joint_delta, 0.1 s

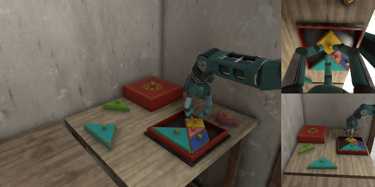R joints -13 -11 99 -15 -49 -157, 373 49 76, 1 0 -100, -100 7 -1, 28, tips 0 -23 152, 20 11 152, -18 10 152. Torso joints 840. Base. Camera -234 416 489, 88 -23 -42, -27 -96 -3

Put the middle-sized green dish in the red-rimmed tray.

R464539476452463583510t500496500i504502500m494503500 B500500500
